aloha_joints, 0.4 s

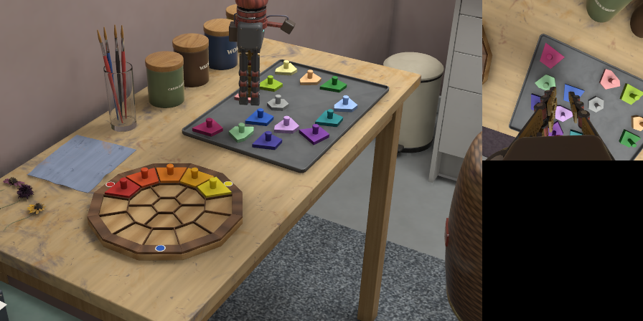R joints 24 33 24 75 1 47 -31, 648 -272 939, 1 1 -100, 10 -99 -1, 27. Torso joints 263. Base. Camera 339 1233 1721, 18 -83 -53, -98 -21 0
[0.422, 0.579, 0.423, 1.303, 0.017, 0.826, -0.535, 0.20, 0.263, 0.000, 0.000, 0.000]

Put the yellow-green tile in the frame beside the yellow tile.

[0.575, 0.713, 0.357, 1.140, 0.002, 0.913, -1.189, 0.20, 0.263, 0.000, 0.000, 0.000]
